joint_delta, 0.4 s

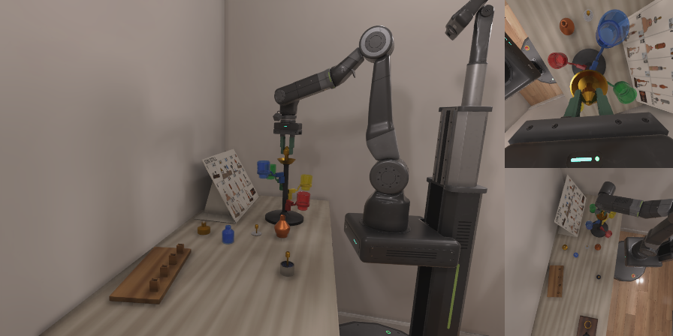R joints 23 17 91 0 72 93, 405 -222 301, 0 0 -100, 89 -45 0, 27. Torso joints 438. Base. Camera 447 1009 450, 8 -98 -18, -100 -9 2

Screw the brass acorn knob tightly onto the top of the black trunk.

R499497502501497803473 B500500500
